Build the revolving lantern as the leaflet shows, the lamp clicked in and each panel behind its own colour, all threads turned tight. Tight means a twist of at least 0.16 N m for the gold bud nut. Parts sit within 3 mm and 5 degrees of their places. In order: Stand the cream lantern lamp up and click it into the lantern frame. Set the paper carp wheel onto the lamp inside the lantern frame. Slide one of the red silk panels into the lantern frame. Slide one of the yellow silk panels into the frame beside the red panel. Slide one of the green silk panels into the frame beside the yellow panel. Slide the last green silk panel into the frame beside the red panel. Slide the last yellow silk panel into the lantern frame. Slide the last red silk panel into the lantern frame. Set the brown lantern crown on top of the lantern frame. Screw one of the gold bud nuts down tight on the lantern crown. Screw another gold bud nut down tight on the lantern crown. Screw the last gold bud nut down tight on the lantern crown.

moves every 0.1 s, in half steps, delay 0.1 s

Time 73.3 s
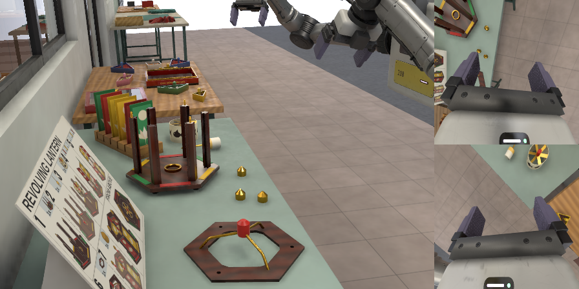C521 R521542667477584451411502545094e582558723 L565548529469581549595525519094e614557449

hold
B505500500
B518500500
B533500500
B546500500
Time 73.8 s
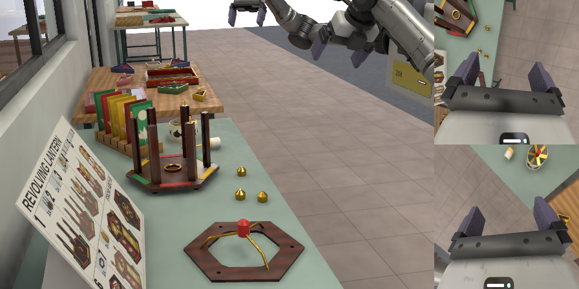C521 R518542666477584451411502545094e579558722 L562549528469581550595524519094e611557448

B551500500
B549499500
B539499500
B523500500
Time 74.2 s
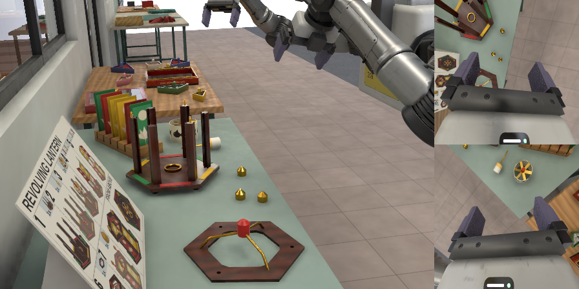C521 R495542663477584451411502545094e559558719 L539548525469581549595525519094e591557445

hold
hold
hold
hold
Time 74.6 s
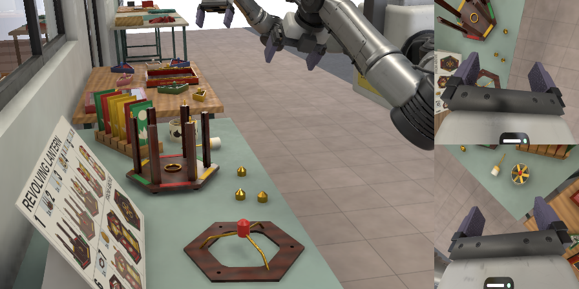C521 R493542662477584451411502545094e553558718 L537549525469581549595524519094e585557444

hold
hold
hold
hold
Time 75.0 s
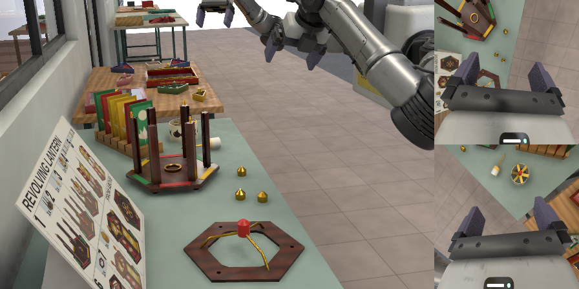C521 R492542662477584451411502545094e553558718 L536548525469581549595524519094e585557444

hold
hold
R497512484502502500460
R495528466504504498500
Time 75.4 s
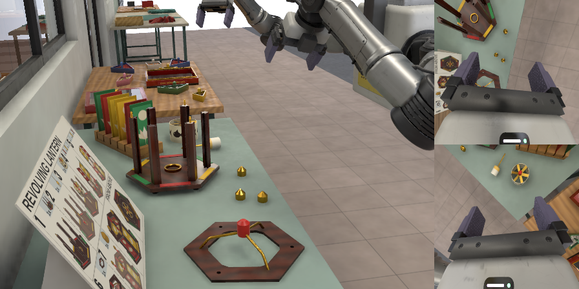C521 R492542662477584451411502546094e553558718 L536548525469581549595524519094e585557444

R492546446508512494500
R489560432512522492500
R485570421516526491500
R485574415516528489500
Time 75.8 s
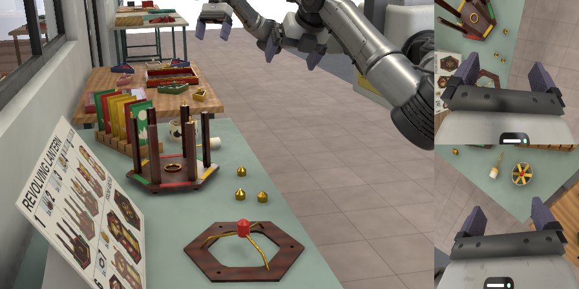C521 R490553650475589461417502556082e549561715 L536548525469581549595524519094e585557444

R487574413517530487500
R487574413517530487500e450510444
R487578415517530485500e452502442
R489584422515530485500
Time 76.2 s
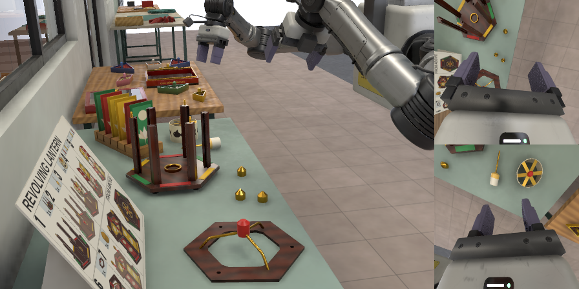C521 R487570631478595478432501573054e538565703 L536548525469581549595524519094e585557444

R491590432515530483500e460512440
R494598440515532481500e466514443
R496604456513532480500e478528453
R499608468511530480500
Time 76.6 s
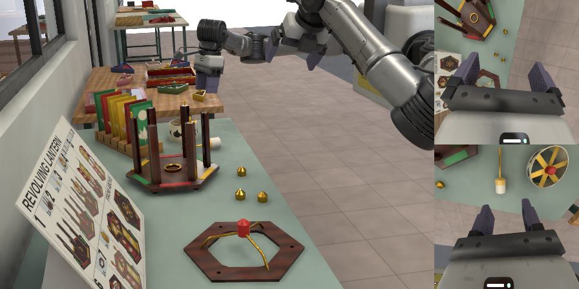C521 R486590616488599493451500587054e529567690 L536548525469581549595524519094e585557444

R501600482507526484500
R502582492504518488500
R500558498502508494500
R500536500
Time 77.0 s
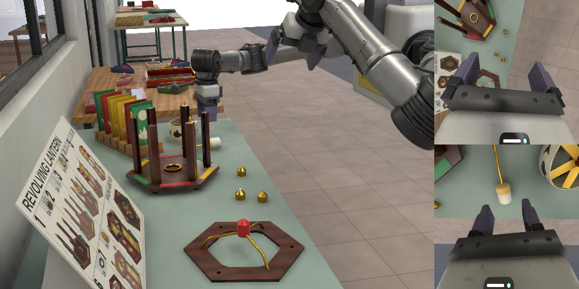C521 R486610613499600499466500594054e527576683 L536548525469581549595524519094e585557444

R500516500
hold
hold
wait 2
R502498496498502506500
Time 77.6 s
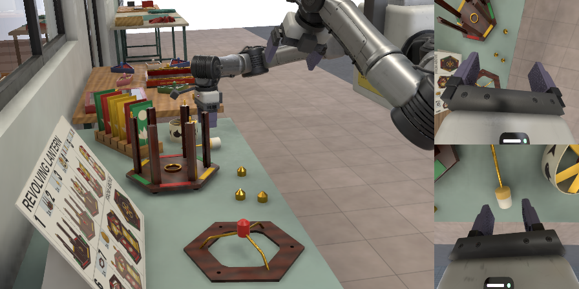C521 R486613613499600499466500594054e528578683 L536548525469581549595524519094e585557444

R504498490496502512500
R504498490495502514500
R502498492498502512500
hold
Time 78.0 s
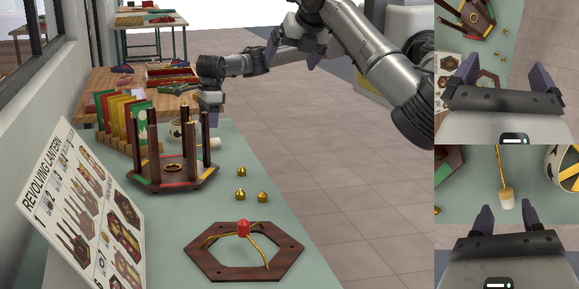C521 R486613611490599497468500595054e528578684 L536548525469581549595524519094e585557444

R500500498
hold
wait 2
R502508500502500490500
R504518502507500478500
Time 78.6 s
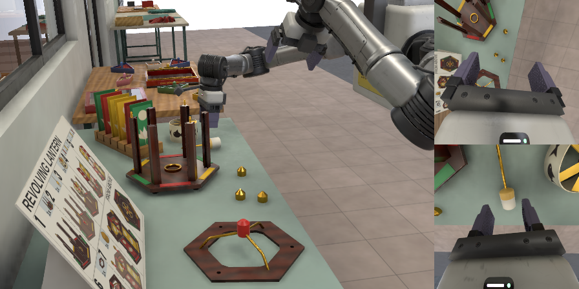C521 R486613611489599497468500595054e529579684 L536548525469581549595524519094e585557444

R506528502511500466500
R508534500514500458500e482498459
R510538500516500455500e478482457
R508536502514500456500e476478455
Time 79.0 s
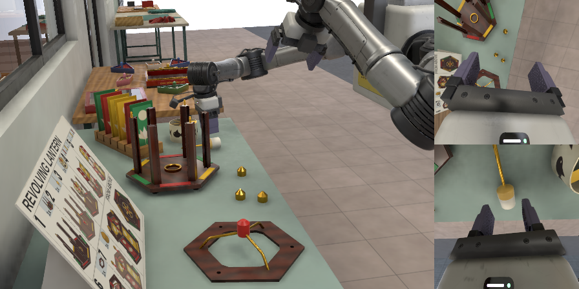C521 R488619611512599504468500595054e526579678 L536548525469581549595524519094e585557444

R504540504509500470500e483484467
R502544502505500484500e491492480
R502538502e496498490
R502528500502500498477e500510492
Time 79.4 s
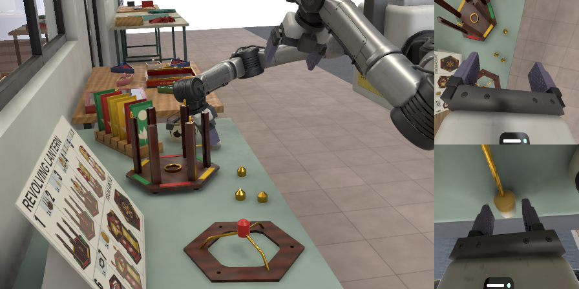C521 R489627611535593511468500595054e522576670 L536548525469581549595525519094e585557444

R500516500e502508496
hold
hold
hold
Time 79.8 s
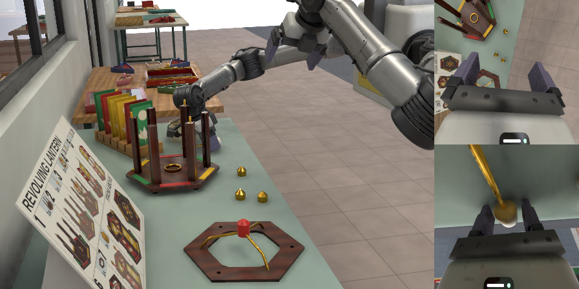C521 R489631611536592512468500595049e522577669 L536548525469581549595524519094e585557444

hold
hold
hold
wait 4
R496488500496508512500
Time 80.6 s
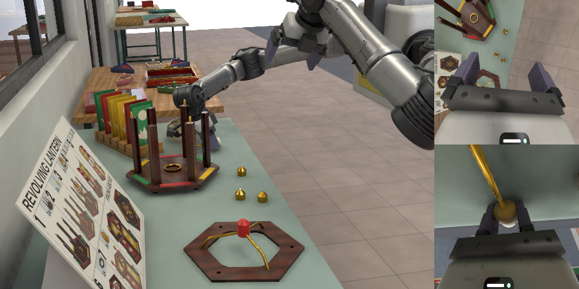C521 R489631612536593512468500595035e522577669 L536548525469581549595524519094e585557444

R490478500493516526500
R486478503491524538500
R486484503490530544500
R488488504492532548500
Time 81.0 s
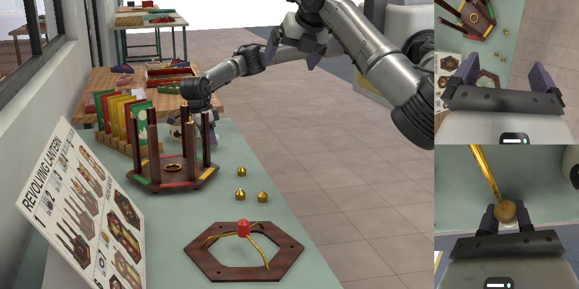C521 R487627612516599504482499598035e524575676 L536548525469581550595525519094e585557444

R488490502496532550500
R490494502500534550500
R490494502502534550500
R492494502504532548500
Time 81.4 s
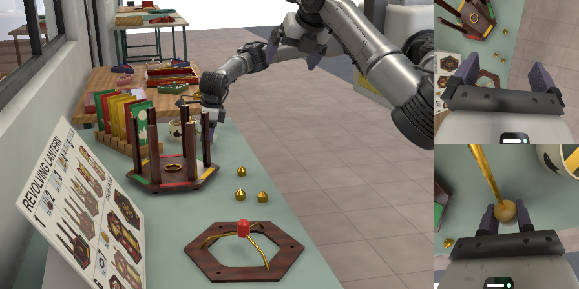C521 R484626612479598502507499600035e528574685 L536548525469581550595524519094e585557444

R492496502508532548500
R494496500512534548500
R494498498516534549500
R496498496518534547500e478502451
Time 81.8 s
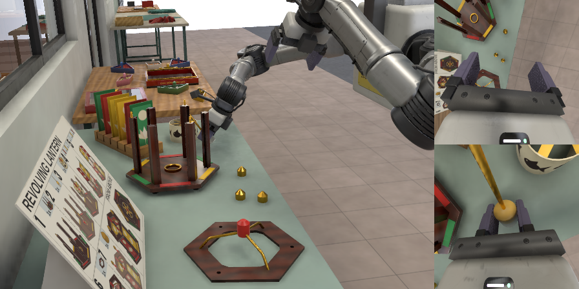C521 R483625613448583517531500595035e528577684 L536548525469581550595524519094e585557444

R496500496520534545500e468480439
R494500494524532545500e463468423
R496502494526532541500e465468413
R498506494525528535500e471472411
